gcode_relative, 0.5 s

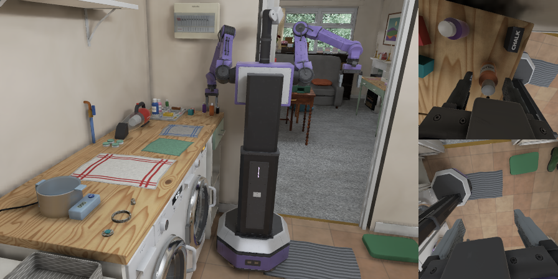R 76 -516 1210, 0 0 -100, 0 -100 0, 94. L 347 345 989, 0 0 -100, -6 -100 0, 58. Base. Camera -1886 112 1509, 94 10 -33, 11 -99 1

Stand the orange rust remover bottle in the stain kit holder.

T2 G91 G1 X0.1 Y0.4 Z-5.7
